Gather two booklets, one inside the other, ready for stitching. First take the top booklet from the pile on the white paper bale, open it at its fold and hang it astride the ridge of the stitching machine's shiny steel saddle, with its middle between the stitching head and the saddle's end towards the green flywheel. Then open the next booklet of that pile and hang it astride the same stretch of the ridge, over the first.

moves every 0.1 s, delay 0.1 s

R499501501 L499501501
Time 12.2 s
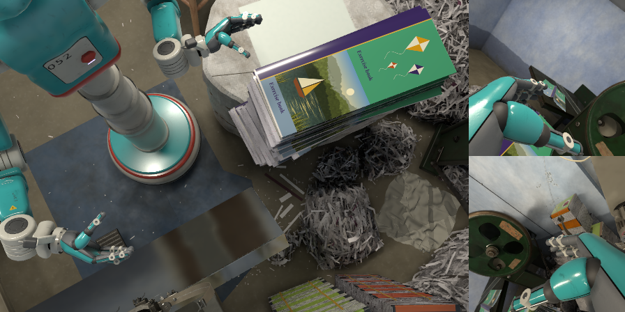C582 R450675242585485550552526419063t510492581i514569582m503570583r492570580l481569568e385701279 L510684335595490471471502404063t510508581i514431582m503430583r492430580l481431568e459704374

hold
Lr500507501l500501501
Li501500500m501500500r500528496l501516505
Li502500500r501542478l504536497
Lr502535465l505541479
Lm501500500r501517470l504528470
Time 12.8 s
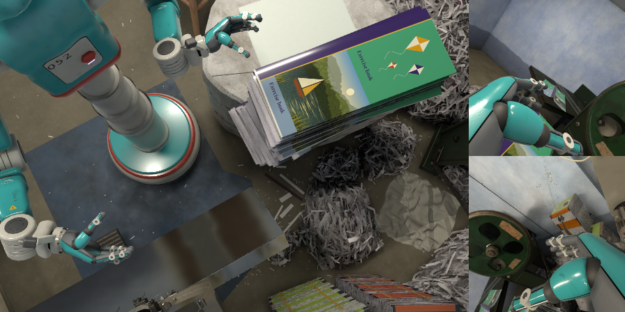C582 R450675242585485550552526419063t510492581i514569582m503570583r492570580l481569568e385701279 L510684335595490471471502404063t510508581i515431582m503430583r492456576l483447572e459704374

Lr500504484l501509475
Lr500500496l500500487
hold
Rt505502501i500502499m500501500 Lr500500498
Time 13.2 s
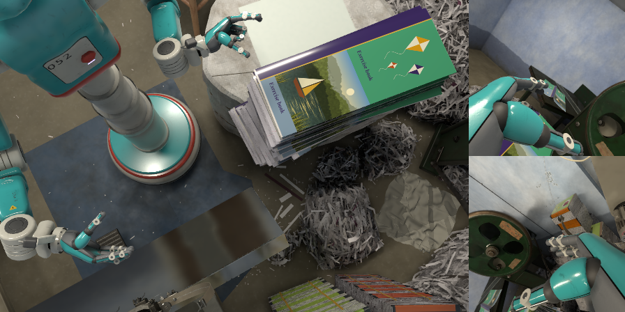C582 R450675242585485550553526419063t510492581i514569582m503570583r492570580l481569568e385701279 L510684335595490471471502404063t510508581i516431582m504430583r493474546l486474541e459704374

Rt524517500i501506497m500506499r500503499
Rt538538491i502516491m500515497r499509497l498503498
Rt535555478i503521486m500522492r498519490l496506496 Lr500500499
Rt510560468i503519485m500524487r497521487l493511491
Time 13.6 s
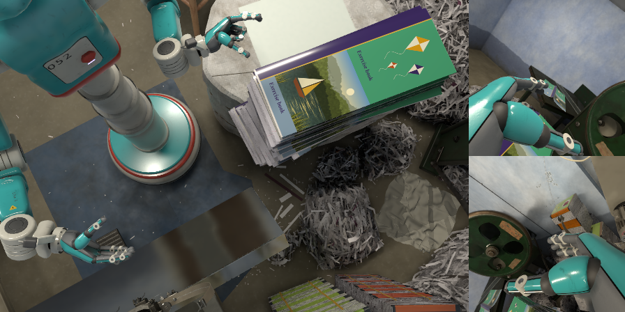C582 R450675242585485550553526419060t531506582i515575579m503576582r492573579l481569567e385701279 L510684335595490471471502404063t510508581i516431582m504430583r493474545l486474540e459704374

Rt491546473m500514491l494510490
Rt484526485m500507494r498508493
Rt491509494m500504496
Rt495503500i500501499r500502498 Lt500499500i500501500m500501500
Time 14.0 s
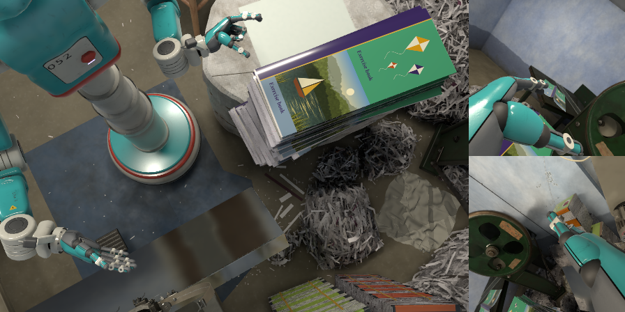C582 R450675242585485550553526419019t540567549i518594565m502598571r488594566l475579559e385701279 L510684335595490471471502404063t510508581i516431582m504430583r493474544l486474540e459704374

R501501502498499500500r500502498 L507500501502501500500t500486501i500514501m500512500
R505501505494497500500 L518500503505502501500
R508501508491496501500m500501499r500501498 L530500505509504502500t500487500i500512500m500512500
R510501510490495502500 L538500507512505503500t500490500i500510500m500512500
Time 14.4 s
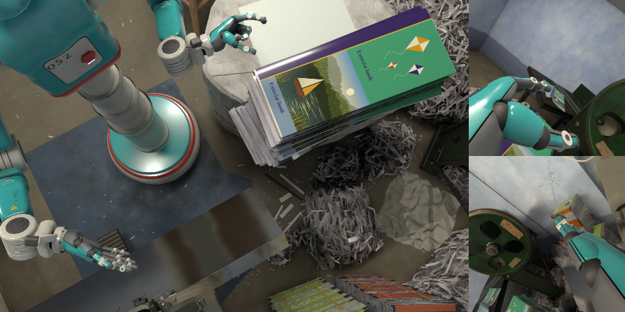C582 R451675242584487552554523419020t537568549i518595564m502601568r488596564l474579558e386701278 L513684335595491469470505405048t510498582i516441583m504439583r493474544l486474540e461704375

R511501512488494502500m501500500 L544500508513505503500t500498500i500500499m500502500r500500499
R512502513486493501500r500501499 L548500508514506503500t501484497i499508499m500509498r500500498l500500499
R513502513485492501500r500501499l500501498 L550499508515507504500t500495500i500504500m500505500r500500499
R514502514485492502500 L550499508516507504500t501482496i499510499m500510498e528475510
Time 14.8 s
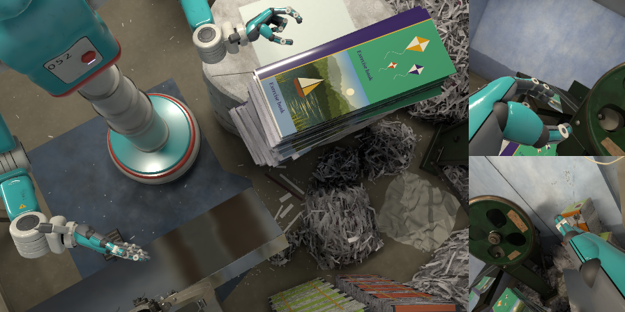C582 R456676247579499561561510421020t537568549i518595564m503602567r488595565l474580558e388701277 L532684337592502461462522410032t510489582i516448583m504447583r493474544l486474539e471697380

R515501515484492502500r500501498 L549499508516507504500t500502500i501500500m500500501e528474507
R516501516483491502500 L547499508516507504500t500504500i500499500m500499500l501500501e525475504
R516502517483491502500 L541499507516507503500t499508502e522477501
R516502517484492502500r500501499 L534500505516506503500e519478500
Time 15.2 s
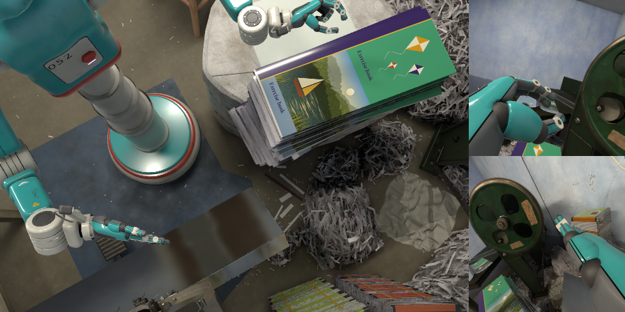C582 R464677255570519569571492430020t537568549i518595564m503602567r488595565l474579558e393699274 L556683341586519453450541424021t510483581i516452582m504452582r493474543l486474539e484684383

R516502517484492502500r500501499 L526499504515506502500
R516502516484492502500 L518499504513507502500
R516503516485493502500r500501498 L513499503513507502500
R515503517486493501500 L510499502514506503500
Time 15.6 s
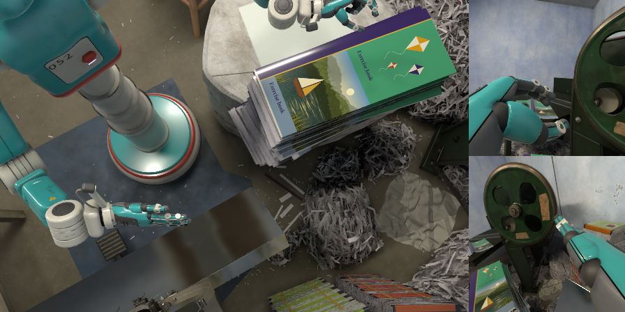C582 R472678262560538570579480443020t537568549i518595564m503602567r488596564l474580558e398696272 L567683342581532450441554439024t510486582i515452583m504452582r493474543l486474539e489677384

R516503517486493501500 L509499501515507503500
R517503517486493502500r500501499 L508499501516507503500
R518504517485493502500r500501499 L508499501517507503500
R518506518485492502500e514490496 L508498501517507503500
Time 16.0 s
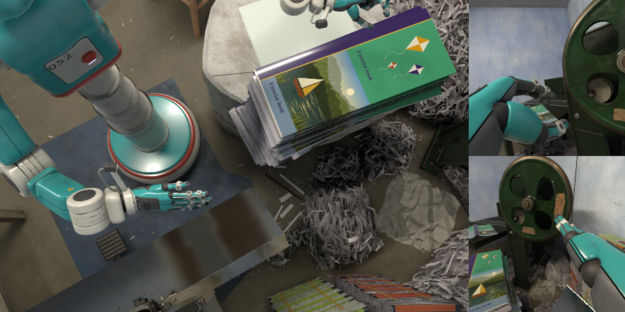C582 R479679269552554566585471457020t537568549i518595564m503602567r489595565l474580558e405694271 L571683343574547452434563459024t510486582i515452583m504452582r493474543l486474539e493669384

R519507520484492502500r500501498e514487493 L507498501517508503500
R521507521483492502500e515484492 L506499501517507504500
R521507522483491502500e517481492 L506499501517507504500
R521508521483491502500r500501499e518479493 L505498501517507503500
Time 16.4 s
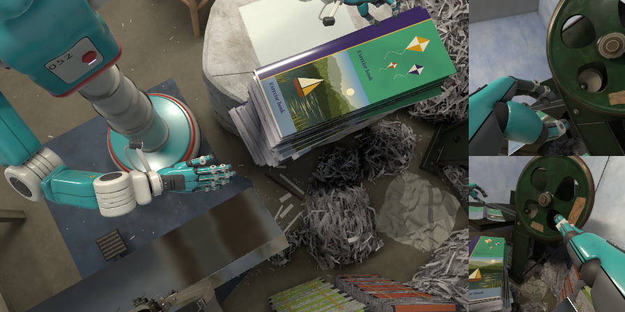C582 R488682277542571557591466475020t537568549i518595564m503602567r489595565l474580558e411687268 L575683343566562458427566484024t510486582i515452583m504452582r493474543l486474539e496659383

R521508521483491501500r500501499e520478495 L504498500516507503500
R520508521483492501500e521478498 L504499500515506503500
R519508519484492502500r500501498e522478501 L504499500514506503500
R518507518485492502500e522479505 L503499500514505503500
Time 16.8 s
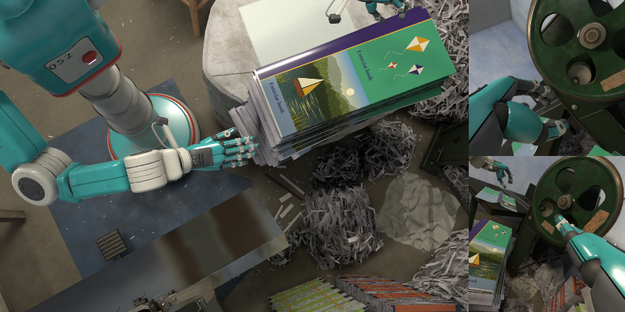C582 R498686286534584542593465496020t537568549i518595564m503602567r489596564l474580557e420678267 L577683343559574468423564507024t510486582i515452583m504452582r493474543l486474539e498652379

R516507517487493501500e521481507 L502498501512504503500
R514506515489494501500r500501499e520483509 L501499501510504502500
R511505513490495501500e517482508 L501499501509504502500e503490488
R509504511492496501500e514480506 L501499500507503501500
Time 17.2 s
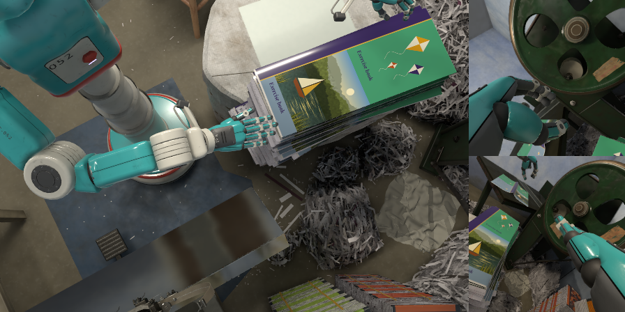C582 R505689292528592528594468512020t537568549i518595564m503602567r489596565l474580557e427671270 L579682344554581478422558522024t510486582i515452583m504452582r493474543l486474539e500647374

R505503506495498501500r500501499e510484504 L499500500505502501500
hold
hold
hold
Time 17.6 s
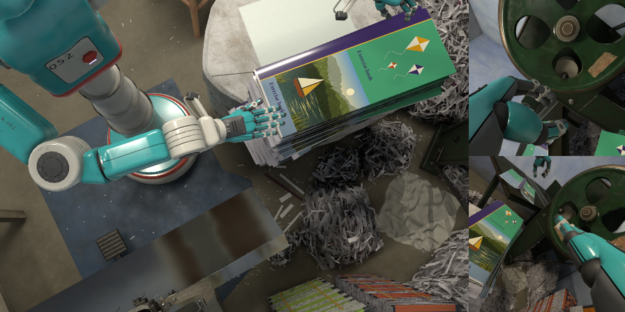C582 R507690294526594523594470517020t537568549i518595564m503602567r489597563l474580557e430667271 L580682344552583481422556528024t510486582i515452583m504452582r493474543l486474539e500646373

L498499500
hold
R497501501
R496501501
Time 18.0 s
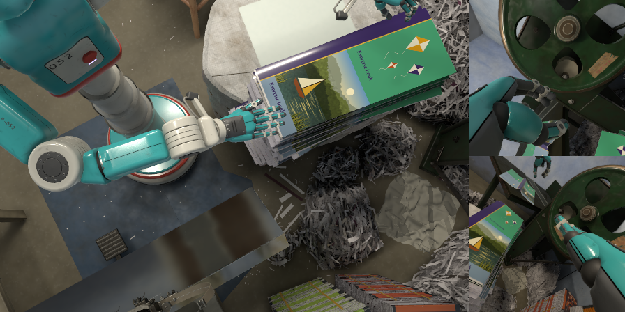C582 R507690294526594523594470517020t537568549i518595564m503602567r489597563l474580557e429667271 L580682344553583481422556528024t510486582i515452583m504452582r493474543l486474539e500646373

hold
hold
hold
R498502500 L497501500
R498505500e501502500 L497504501e501503498
